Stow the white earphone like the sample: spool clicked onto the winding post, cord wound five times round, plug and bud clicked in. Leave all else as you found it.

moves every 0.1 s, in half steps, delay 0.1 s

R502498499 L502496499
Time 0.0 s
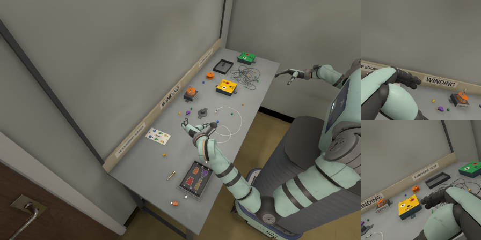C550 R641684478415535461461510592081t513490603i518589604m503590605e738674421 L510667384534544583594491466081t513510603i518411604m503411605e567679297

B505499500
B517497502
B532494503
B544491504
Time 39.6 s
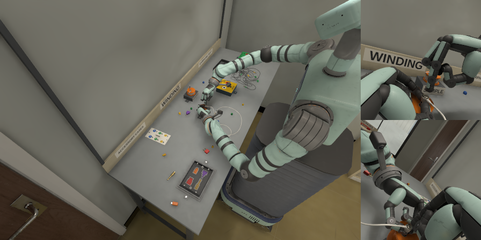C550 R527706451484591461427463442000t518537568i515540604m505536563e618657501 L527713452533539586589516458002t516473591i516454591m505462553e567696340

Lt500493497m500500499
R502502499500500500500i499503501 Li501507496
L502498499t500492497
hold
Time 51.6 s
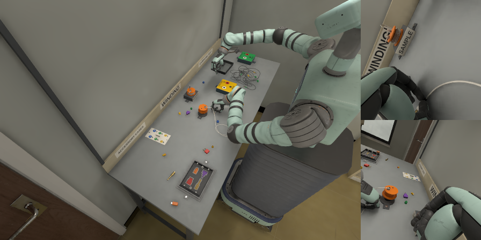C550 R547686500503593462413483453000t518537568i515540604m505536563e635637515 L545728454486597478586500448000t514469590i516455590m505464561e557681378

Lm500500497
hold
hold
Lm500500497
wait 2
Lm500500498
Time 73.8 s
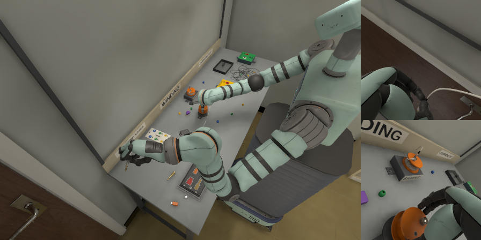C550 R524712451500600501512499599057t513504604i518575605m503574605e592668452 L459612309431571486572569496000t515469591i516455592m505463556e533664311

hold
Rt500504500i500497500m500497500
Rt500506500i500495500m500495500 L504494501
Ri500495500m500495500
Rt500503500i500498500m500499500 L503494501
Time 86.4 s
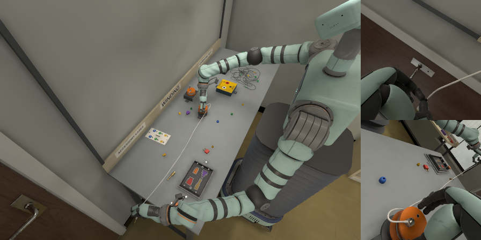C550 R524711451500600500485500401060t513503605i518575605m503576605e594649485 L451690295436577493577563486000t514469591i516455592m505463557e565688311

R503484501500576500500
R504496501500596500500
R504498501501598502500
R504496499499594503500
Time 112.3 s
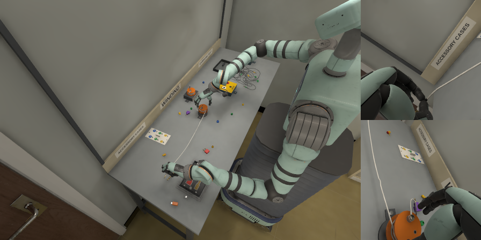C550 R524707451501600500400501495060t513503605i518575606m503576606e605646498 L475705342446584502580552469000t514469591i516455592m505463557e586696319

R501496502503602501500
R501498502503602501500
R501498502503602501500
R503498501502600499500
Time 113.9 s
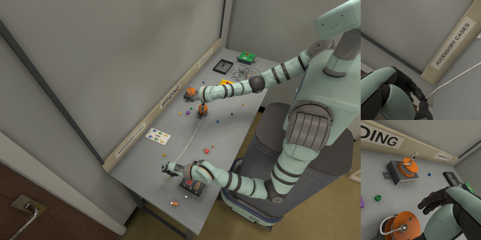C550 R524707451499600500512500599060t513503605i518576606m503576606e593669450 L475705342446584502580552469000t514469591i516455592m505463557e586696319

R502536499t500502500i500499500
R503526503t500504500i500498500m500499499e493492511 L502496499
Ri500496500m500496500e496492508
R503496501500500500500t499504500i500496500m500495500
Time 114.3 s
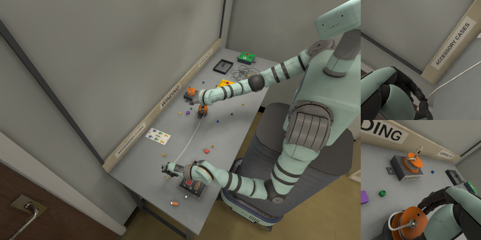C550 R524713451500600501512499599057t513505605i518574605m503575605e592669452 L475705342446584502580552469000t514469591i516455592m505463557e586696319

Rt499504500i500496500m500495500
Ri500496500m500495500
Rt500499500i500501500m500499500
Rt500503500i500498500m500499500
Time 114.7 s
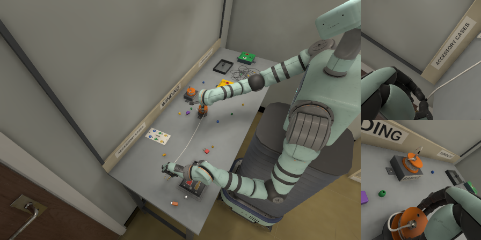C550 R524712451500600501512499599050t513507605i518571605m503570606e592668452 L475705342446584502580552469000t514469591i516455592m505463557e586696319

hold
hold
Rm500498500
R504498501t501504500
R504498501500496500500i500497500
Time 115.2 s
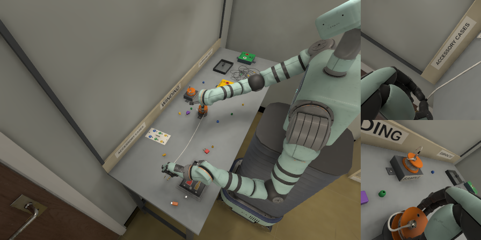C550 R524712451500600501512499599050t513508605i518571605m503570606e592668452 L475705342446584502580552469000t514469591i516455592m505463557e586696319

R503496501500474500500m500498499e505498537 L504496505
R503496501500448500500 L505498509499500498500
R503496501500422500500e522494592 L509500514
R503498501499404498500 L511500517499502498500e502500495
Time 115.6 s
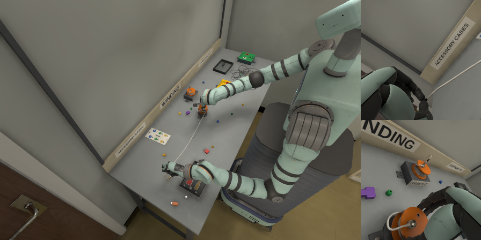C550 R524712451499600501485499599050t513508605i518571606m503570605e594668459 L475705343447585502580551469000t514469591i516455592m505463557e586696320

R504498501499396498500e533478603 L511500517e502498487
R504496501497394499500 L510500516500502500500e501498491
R503496501497394499500 L511502517501504497500
R503496501499394498500 L511502517503506497500
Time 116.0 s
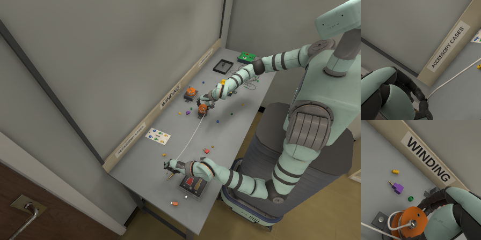C550 R524713451500600501419500559050t513508605i518570606m503570605e601664481 L477706347448585503580550468000t514469591i516455592m505463557e587696319

R500496500498394501500 L510504516503508497500
R502496499497394499500 L510504516504508494500
R503496501497398499500 L510504516504508494500
R501496502498402501500 L510502516505508496500
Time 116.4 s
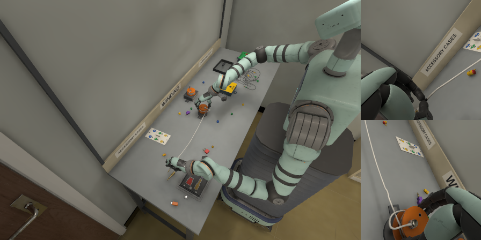C550 R525713451501600501401502484049t513509605i518570606m503570605e606653495 L479708351451587508580548465000t514469591i516455592m505463557e587696317

R499494503498406501500t499503500i500498500m500498500 L509502514505506496500
R495492504498410501500i500498500 L507504514503506497500
R496494501498406501500t499504500 L507504514503506497500
R499494498497400499500i500498500 L510502516504506494500
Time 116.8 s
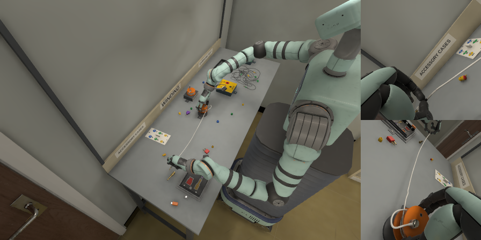C550 R524713451501600502435502424047t513509605i518569606m503568605e603646496 L480709354454588512580547462000t514469591i516455592m505463557e586695316

R501494496497404499500m500498500 L509502514504506494500
R501494496498420501500 L507502512503506497500
R501494496498446501500t500503500m500499500 L505502509
R503494497498476501500t500499500i500502500m500503500 L505498502502502499500
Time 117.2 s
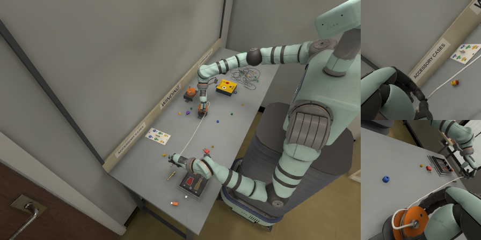C550 R524713451500600501494501400047t513509605i518568606m503568605e594650484 L482710357458589516580545460000t514469591i516455592m505463557e586695315

R503494497500494500500t500496500i500506500m500507500
Rt500495500i500507500m500507500
Rt500495500m501506500
Rt500497500m500503500
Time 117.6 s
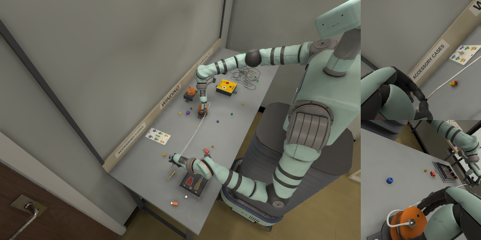C550 R524712451500600501500501400057t513505605i518574606m503574605e591649480 L482710357458589517580545460000t514469591i516455592m505463557e586695314

Rm500501500
R503498501
R503486501
R503466501
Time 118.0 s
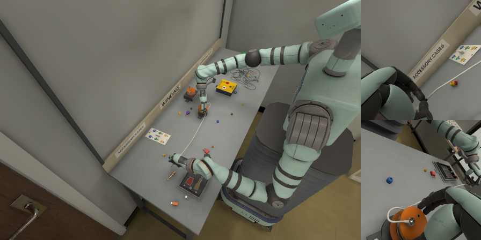C550 R524712451500600501500501400060t513502605i518575606m503576605e591650480 L482710357458589517580545460000t514469591i516455592m505463557e586695314

R503462501500524500500t500501500
R503478501500568500500e545490567
R504494501500598500500e557486575 L503496501
R505498502501606502500
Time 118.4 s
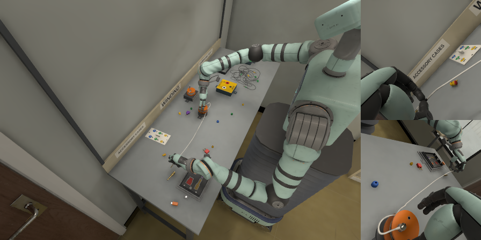C550 R524707451501600502467502406060t513503605i518575606m503576605e596647489 L482711357458589517580545460000t514469591i516455592m505463557e586695314

R504498501499604503500
R505498496497596503500e518476526
R504496494496592501500e515516507
R501496497498598501500
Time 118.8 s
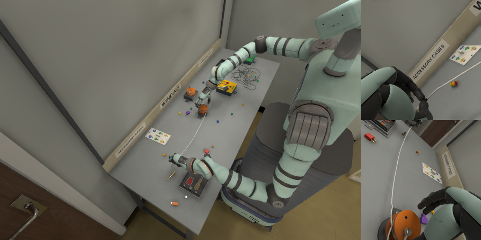C550 R525707451501600501411501454060t513503605i518575606m503576605e603640499 L482710358458589517580545460000t514469591i516455592m505463557e586695314

R498496501501606502500
R499496503501610504500
R501496502501610504500
R501498502503610501500
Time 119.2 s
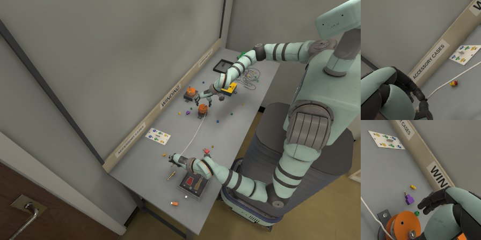C550 R524707451500600499402501520060t513503605i518575606m503576605e603650495 L482710358458589517580545460000t514469591i516455592m505463557e586695314

R501498502502610499500e456536418
R502498499502608499500
R502496499504602499500e456512414
R504498501504580499500
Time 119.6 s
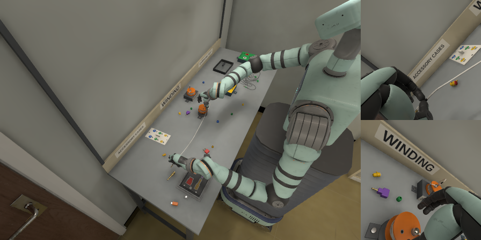C550 R524707451499600499448500585060t513503605i518575606m503576605e595658479 L482710358458589517580545460000t514469591i516455592m505463557e586695314

R502496499502558499500e482516438
R499494498501546502500e507560408
R503496501500546500500e518570383
R511504502501538497500
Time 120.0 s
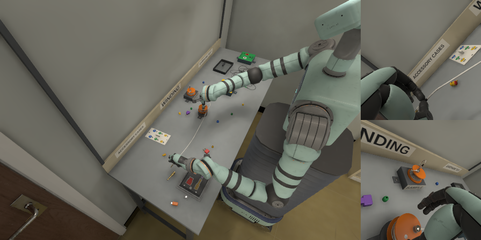C550 R523706451499600500499500600060t513503605i518575606m503576605e591664462 L482710358458589517580545460000t514469591i516455592m505463557e586695314

R510504498503518497500
R504500501502504499500
hold
hold
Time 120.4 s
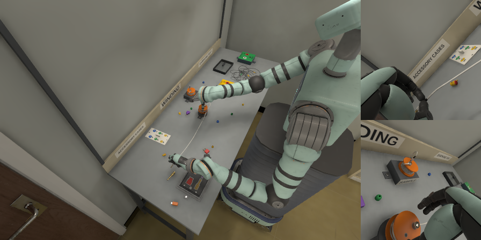C550 R524707451500600500512500599060t513503605i518575606m503576605e592669450 L482710357458589517580545460000t514469591i516455592m505463557e586695314

R504496501
hold
R504502499t500502500i500499500m500498500
R502522499t500503500i500498500
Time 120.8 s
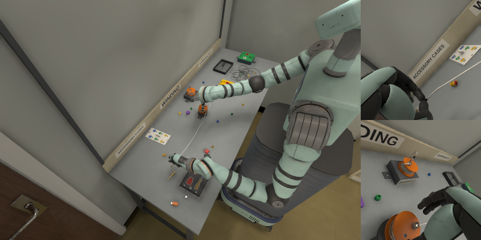C550 R524707451500600500512500599060t513503605i518575606m503576605e592669450 L482710357458589517580545460000t514469591i516455592m505463557e586695314

R503534501t500499500i500501500m500499500
R503520503t500500499i499500500m500499500
Rt500503500i500498500m500498500
Rt500501500i500499500m500499500
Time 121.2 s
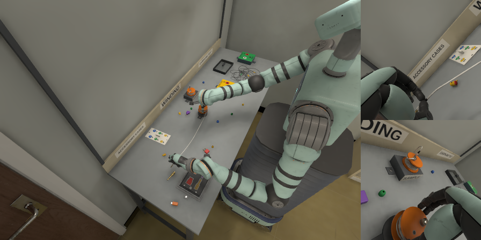C550 R524712451500600501512499599057t513505604i518574606m503574605e592669451 L482710358458589517580545460000t514469591i516455592m505463557e586695314

Rt500504500i500497500m500498500
Rt499500500i500501500m500499500
Rt500504500i500496500m500495500
R503498501t500504500i500496500
hold
Rt500501500i500500499m500499500
Rt500504500i500499500
hold
Rm500498500
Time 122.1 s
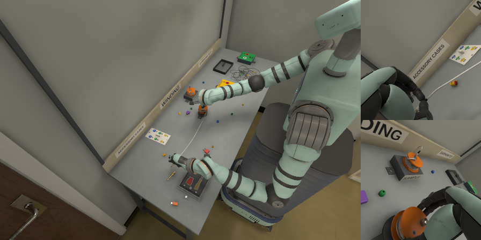C550 R524712451500600500512500599050t513508605i518571605m503570605e592669451 L482710357458589517580545460000t514469591i516455592m505463557e586695314

Ri500497500
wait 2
R502496499500494500500e497494516 L503498503
R502496499500472500500e504494545 L505498507501502497500
R503496501500446500500 L506498511501504497500
R503498501500424500500 L509500512503506497500
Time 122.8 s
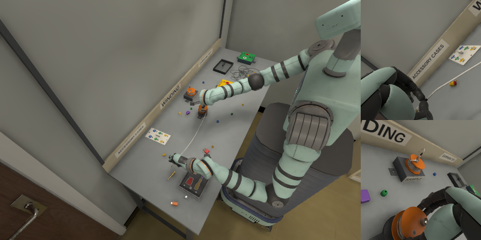C550 R524712451500600501503499600050t513508605i518571605m503570606e593668456 L482711358459589518580545460000t514469591i516455592m505463557e585695314

R504498501500410500500e528482601 L510502516503506497500
R504498501499404498500e531476599 L511502517503506497500
R503498501497404499500 L510502516504506494500
R501496502497404499500 L508504516504506494500
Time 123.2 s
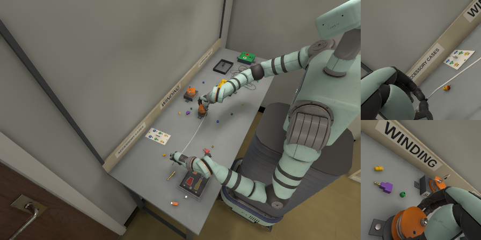C550 R524713451500600501442499582050t513508605i518571605m503570606e599666475 L484712361462590521579544457000t514469591i516455592m505463557e585694313

R501496502500402500500 L508502516502508495500
R501496502498402501500 L510502516502508495500
R503496501497402499500e518448555 L510502516505506496500
R503496501497402499500 L510502516505506496500
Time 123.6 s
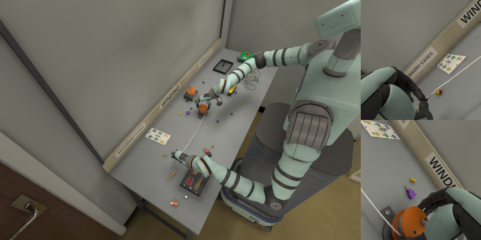C550 R524713451500600501402500522049t513508605i518571605m503570606e605658491 L486713365467591525579541454000t514469591i516455592m505463557e583694312

R501496502497404499500 L510502516504506494500
R499494503498406501500t500504500i500498500m500498500 L507502514502506495500
R497492503498408501500 L507502514502506495500
R494492502498408501500 L510500516505506496500
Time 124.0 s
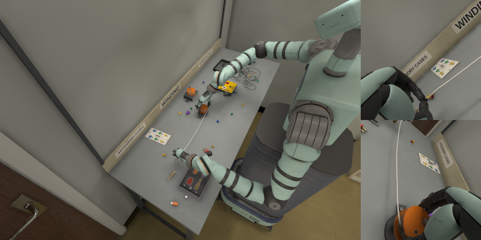C550 R525713451501600502413502451047t513510605i518570605m503569606e605646498 L487714369472591529578540452000t514469591i516455592m505463557e582693311

R496492499498404501500t500504500i500497500 L510500516505506496500
R499494498497402499500m500498499 L508502516504506494500
R501494497497412499500 L507502514502506495500
R501494496498448501500
